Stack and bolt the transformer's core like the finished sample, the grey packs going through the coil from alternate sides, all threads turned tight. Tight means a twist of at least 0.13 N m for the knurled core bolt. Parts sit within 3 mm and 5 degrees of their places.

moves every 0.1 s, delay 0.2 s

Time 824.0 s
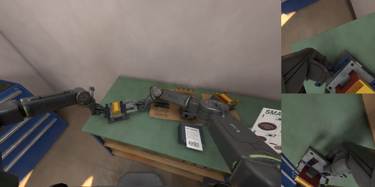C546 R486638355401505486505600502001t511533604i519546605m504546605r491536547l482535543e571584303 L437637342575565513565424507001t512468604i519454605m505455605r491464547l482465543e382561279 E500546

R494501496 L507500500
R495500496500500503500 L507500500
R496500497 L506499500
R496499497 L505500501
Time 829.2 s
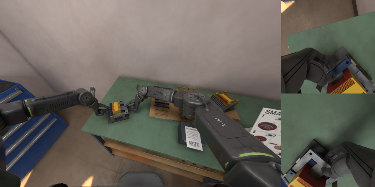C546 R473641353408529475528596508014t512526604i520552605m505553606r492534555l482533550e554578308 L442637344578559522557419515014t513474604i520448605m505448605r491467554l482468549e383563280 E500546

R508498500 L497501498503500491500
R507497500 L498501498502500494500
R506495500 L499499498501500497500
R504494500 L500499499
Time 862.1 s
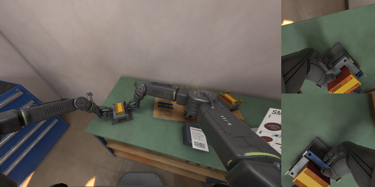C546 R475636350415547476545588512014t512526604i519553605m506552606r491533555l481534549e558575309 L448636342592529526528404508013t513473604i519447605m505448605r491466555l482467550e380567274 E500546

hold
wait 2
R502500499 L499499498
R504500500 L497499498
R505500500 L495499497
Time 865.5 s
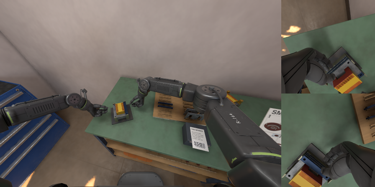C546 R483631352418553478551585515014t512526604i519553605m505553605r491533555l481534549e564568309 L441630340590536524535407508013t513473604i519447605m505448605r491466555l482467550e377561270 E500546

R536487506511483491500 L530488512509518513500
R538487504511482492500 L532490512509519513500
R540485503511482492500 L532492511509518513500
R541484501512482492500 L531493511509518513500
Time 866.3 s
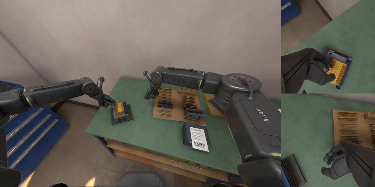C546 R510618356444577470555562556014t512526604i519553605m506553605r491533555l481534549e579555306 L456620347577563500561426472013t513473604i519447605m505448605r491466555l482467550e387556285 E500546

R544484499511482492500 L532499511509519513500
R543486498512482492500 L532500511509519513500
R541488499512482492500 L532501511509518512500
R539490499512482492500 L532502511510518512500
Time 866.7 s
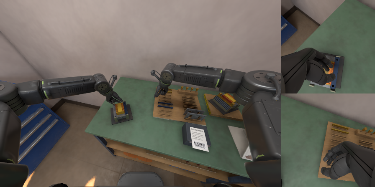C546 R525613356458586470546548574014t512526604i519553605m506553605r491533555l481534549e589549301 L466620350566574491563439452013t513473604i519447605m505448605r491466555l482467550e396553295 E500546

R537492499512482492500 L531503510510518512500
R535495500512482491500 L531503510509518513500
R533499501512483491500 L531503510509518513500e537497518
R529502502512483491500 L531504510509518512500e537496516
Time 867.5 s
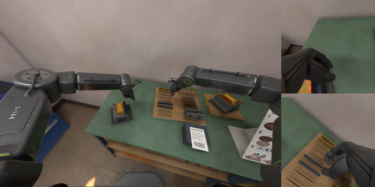C546 R549610357485598484518519597014t512526604i519553605m506553605r491533555l481534549e606548288 L485622358538591486549467419013t513473604i519447605m505448605r491466555l482467550e419551308 E500546

R506507502506493496500 L529504509510518512500
R503505500 L529503509509518512500
R501502499502498499500 L528502508509518512500
L525501507508516511500
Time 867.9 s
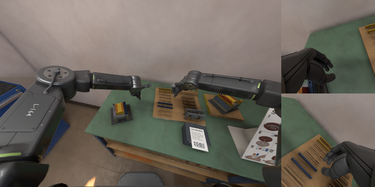C546 R554613358493599492505508600014t512526604i519553605m506553605r491533555l481534549e608549285 L495624361522597489533482407013t513473604i519447605m505448605r491466555l482467550e431551311 E500546

R499499499 L521500506507514509500
L516500505505511507500
L511500503504508505500
L507499501503505503500
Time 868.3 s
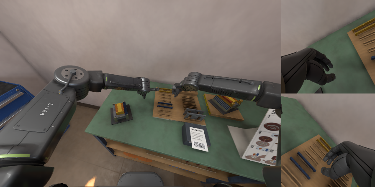C546 R555615359495600494502506600014t512526604i519553605m506553605r491533555l481534549e608550285 L504626365506600496515495401013t513473604i519447605m505448605r491466555l482467550e441552312 E500546

hold
hold
L499499499
hold
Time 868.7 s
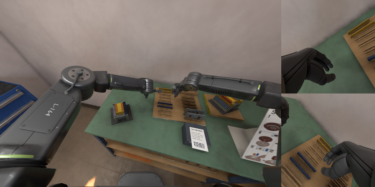C546 R555615359495600494502506600014t512526604i519553605m506553605r491533555l481534549e608550285 L508626366500600500506500400013t513473604i519447605m505448605r491466555l482467550e445552312 E500546

hold
hold
hold
R498499499 L497500499
R497499499
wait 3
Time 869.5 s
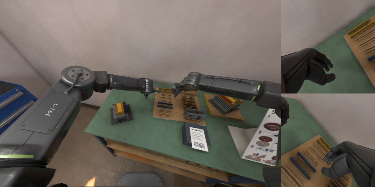C546 R554614359495600494502506600014t512526604i519553605m506553605r491533555l481534549e608550285 L508626366500600500506500400013t513473604i519447605m505448605r491466555l482467550e445552312 E500546

hold
B500500496
B500500483
B499501465
B499501449
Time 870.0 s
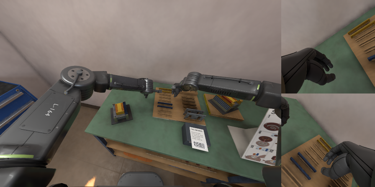C546 R554615359495600494502506600014t512526604i519553605m506553605r491533555l481534549e608550285 L508626366500600500506500400013t513473604i519447605m505448605r491466555l482467550e445552312 E500546

B498501440
B498501438
B498502445
B499501459
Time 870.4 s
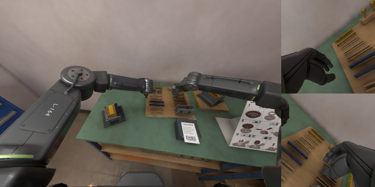C546 R554614359495600494502506600014t512526604i519553605m506553605r491533555l481534549e610550282 L508626366500600500506500400013t513473604i519447605m505448605r491466555l482467550e447552313 E500546

B500501479
hold
hold
hold
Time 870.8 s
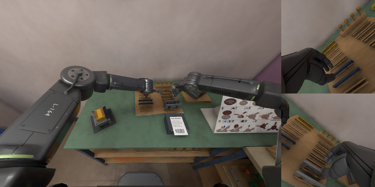C546 R554614359495600494502506600014t512526604i519553605m506553605r491533555l481534549e607550286 L507626367500600500506500400013t513473604i519447605m505448605r491466555l482467550e444552313 E500546

hold
hold
hold
hold
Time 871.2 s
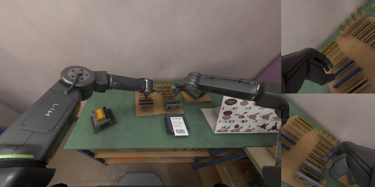C546 R554615359495600494502506600014t512526604i519553605m506553605r491533555l481534549e608550285 L508626366500600500506500400013t513473604i519447605m505448605r491466555l482467550e445552312 E500546

hold
L499506499
L500514498
L501525497501501500500
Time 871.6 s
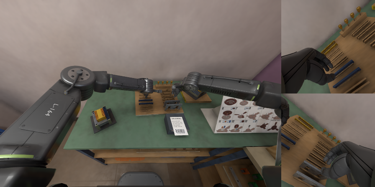C546 R554615359495600494502506600014t512526604i519553605m506553605r491533555l481534549e608550285 L508626366500600500506500400013t513473604i519447605m505448605r491466555l482467550e445552312 E500546

L501532497
L501535498
L501533498e507529497
L500527498501500500500e503527496
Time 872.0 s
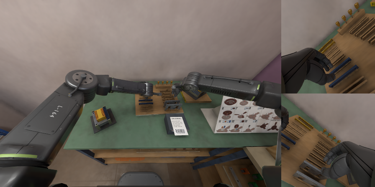C546 R554614359495600494502506600014t512526604i519553605m506553605r491533555l481534549e608550285 L508631366500600501505501400013t513473604i519447605m505448605r491466555l482467550e446557312 E500546

L499521498e504521497
L499516498
L499512499
hold
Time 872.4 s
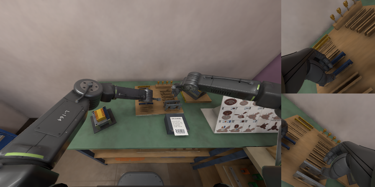C546 R554615359495600494502506600014t512526604i519553605m506553605r491533555l481534549e608550285 L509643366500600501505501400013t513473604i519447605m505448605r491466555l482467550e448566311 E500546

L499503499
hold
hold
hold
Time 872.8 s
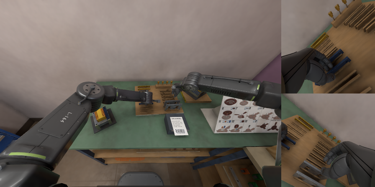C546 R554615359495600494502506600014t512526604i519553605m506553605r491533555l481534549e608550285 L509646366500600502505502400013t513473604i519447605m505448605r491466555l482467550e449568311 E500546

R500501499501499499500 Lt500495500i500505500m500505500
R502504500502497498500
R504507501503495497500 Lt500495500i500505500m500505500
R505509502504494497500 Lt500495500i500505500m500505500
R504508502504495497500 Lt500500499i500505500m500505500
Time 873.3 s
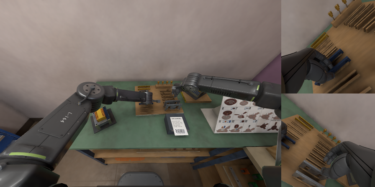C546 R555615359496600495501505600014t512526604i519553605m506553605r491533555l481534549e608550285 L509646366500600502505502400007t513470605i520451605m505451605r491466555l482467550e449568311 E500546

R503506501503496497500 Lt500499500i500503500m500501500
R502503500502498498500 Lt501492497i499502498m500502498
Lt501486496i499504498m499505497r500500498l500500498
Lt502482493i499506497m499507496
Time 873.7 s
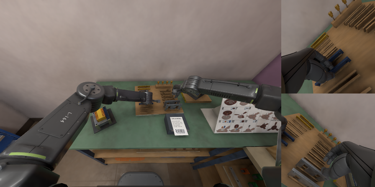C546 R556618360500600499495501600014t512526604i519553605m506553605r491533555l481534549e608552285 L509646366500600502505502400003t513470605i520454606m505454606r491466555l482467550e449568311 E500546

L499498499t501484494r500500498
L499493499i498508497r500500498l501500498
L499486499r500500498
L499477499r500500498l501499498
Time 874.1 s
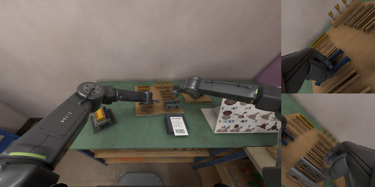C546 R557618360500600500494500600014t512526604i519553605m506553605r491533555l481534549e609552284 L509646366500600502505502400001t513467604i520454605m505454605r491466553l482467548e449568311 E500546

L498468499500499499500
L493459498498496497500r500500498l500500498
L486451497495493495500e479472503
L479447495492490492500e470467501
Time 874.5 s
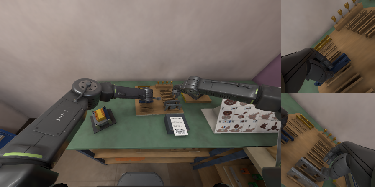C546 R557618360500600500495500600014t512526604i519553605m506553605r491533555l481534549e608552284 L508639366500600502506502400001t512467604i519454605m505454605r492466551l483466546e447565311 E500546

L474447494491487491500r500499498l500499499
L473453492491487490500
L476461492492488491500
L481472494494491493500
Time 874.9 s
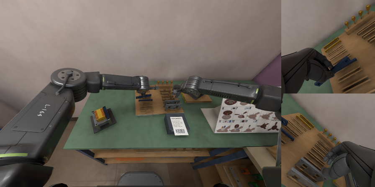C546 R557618360500600500495500600014t512526604i519553605m506553605r491533555l481534549e609552284 L502621364509599494517493402001t512467604i519454605m505454605r492465549l482466544e438554312 E500546

L487482495496494496500
R499500499 L492490497498497498500t502486495r500499499l500499499
L496495498
hold
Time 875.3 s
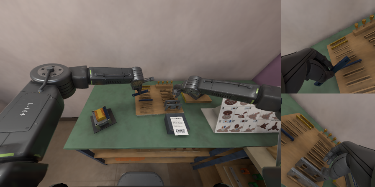C546 R557618360500600500495500600014t512526604i519553605m506553605r491533555l481534549e609552284 L497613363517598489526485405001t512467604i519454605m505454605r492465548l482466544e429549311 E500546

hold
hold
R499505499
R499512499501499500500
R499522499
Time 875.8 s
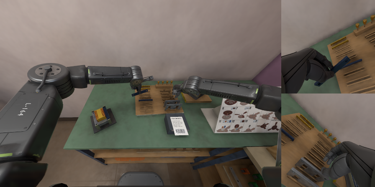C546 R557618360500600500495500600014t512526604i519553605m506553605r491533555l481534549e609552284 L496612363518598489527484405001t513467604i519454605m505454605r492464547l482465543e428548310 E500546

R500527499
R500529498501500500500e495513505
R499527498e494511506
R499522498
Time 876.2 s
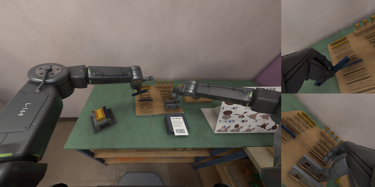C546 R557626360500600500494500600014t512526604i519553605m506553605r491533555l481534549e608555285 L496612363518598489527484405001t513467604i519454605m505454605r492464547l482465543e428549310 E500546

R499518499
R499513499
R499510499
R499506499
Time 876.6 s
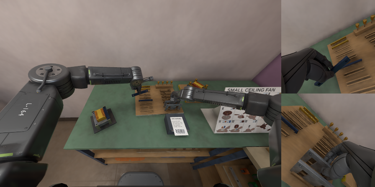C546 R557633360500600501494499600014t512526604i519553605m506553605r491533555l481534549e607559286 L496612362518598489527484405001t513467604i519454605m505454605r492464547l482465543e428549310 E500546

R499503499
hold
hold
hold
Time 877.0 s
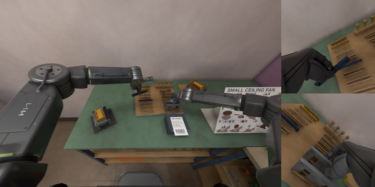C546 R557636360500600501494499600014t512526604i519553605m506553605r491533555l481534549e606560287 L496612362518598489527484405001t513467604i519454605m505454605r492464547l482465543e428549310 E500546

Rt500504501i500495500m500495500l501499501 Lt501486495
hold
Rt500504500i500495500m500494500
Rt500506500i500494500m500494500
Rt500506500i500494500m500494500
Rt500502499i500496499m500498499
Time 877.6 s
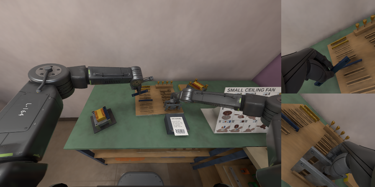C546 R557636360500600501494499600007t512529605i520549606m506548605r491533555l482533550e606560287 L496612363518598489527484405001t512467604i519454605m505454605r492464547l482465543e428549310 E500546

Rt501508496i499497498m499496497l500500499
Rt502516494i499495497m499494496r500500498l500500498
Rt502520492i498493497m499492496l501500498
Rt502518493i498492497m499492496r500500497l501500498
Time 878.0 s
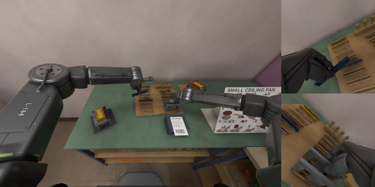C546 R557636360500600501494499600003t512530605i520545606m506545606r491533555l482533550e606560287 L496612363518598489527484405001t512467604i519454605m505454605r492464547l482465543e428549310 E500546

R499496498m499491496l501500498
R499491498i498491496m499491495r500500498
R499484499r500500498l500500498
R499478499
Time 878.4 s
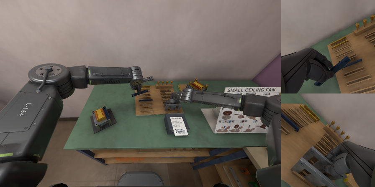C546 R557636360500600501494499600001t512532604i519546605m505545606r492533552l483533547e606560287 L496612362518598489527484405001t512467604i519454605m505454605r492464547l482465543e428549310 E500546

R499470499r500500498l500500498
R499464498
R499458499e504480496 Le501500500
R499455499i499492497r500501498l500501499e504479495
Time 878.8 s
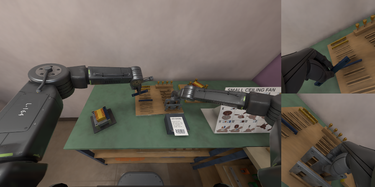C546 R557630360500600501494499600000t512532604i519545605m505545605r492533550l482533545e607558286 L496612362518598489527484405001t512467604i519454605m505454605r492464547l482465543e428549310 E500546

R498457502500501500500e500479499
R496463505499502501500
R494471509498503502500
R494480510498504503500r500501499l500501499
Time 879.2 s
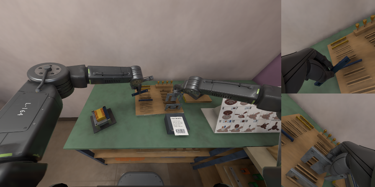C546 R557616360500600501494499600000t512532604i520545605m505545605r492534548l482534544e609550284 L496611362518598489527484405001t512467604i519454605m505454605r492464547l482465543e428548310 E500546

R495488507498503502500
R496493504
hold
Rr500501500
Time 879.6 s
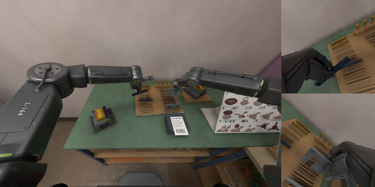C546 R556609363498600499497501600000t512532604i520545605m505545605r492534548l482535543e607547286 L496611362518598489527484405001t512467604i519454605m505454605r492464547l482465543e428548310 E500546

hold
hold
B500500503
B500500513
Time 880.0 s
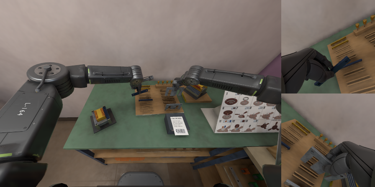C546 R555608364497600499498501600000t512532604i520545605m505545605r492535547l482535543e607547286 L496611362518598489527484405001t512467604i519454605m505454605r492464547l482465543e428548310 E500546

B500499528
B501499544
B501499556
B501499566
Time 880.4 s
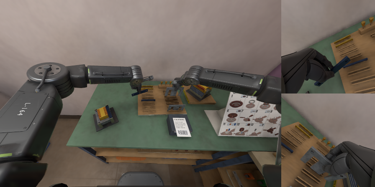C546 R555608364497600499498501600000t512532604i520545605m505545605r492535547l482535543e606547286 L496611362518598489527484405001t512467604i519454605m505454605r492464547l482465543e427548310 E500546

B501499572
B501499576
Lt500486495i499509497 B501499576
B500499573
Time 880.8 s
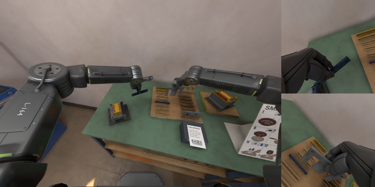C546 R555608364497600499498501600000t512532604i520545605m505545605r492535547l482535543e608547283 L496611362518598489527484405001t512467604i519454605m505454605r492464547l482465543e430548312 E500546

B500499567
B501499557
R500498498 B501499545
B500499531
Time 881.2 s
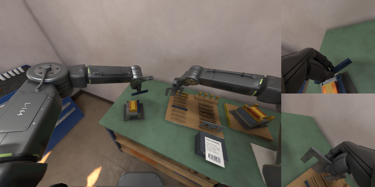C546 R555608364497600499498501600000t512532604i520545605m505545605r492535547l482535543e608547283 L496611362518598489527484405001t511468605i520456605m505454605r492464547l482465543e430548311 E500546

Lt502485494i498507497 B500500516
hold
hold
hold
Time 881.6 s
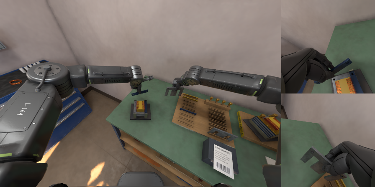C546 R555608364497600499498501600000t512532604i520545605m505545605r492535547l482535543e607547286 L496611362518598489527484405001t511468605i520456605m505454605r492464547l482465543e428548310 E500546

hold
hold
R497500498499502501500 L496500498499498499500
R496502496497503503500 L494501497498496498500
R493506495495506505500 L490504496497493497500
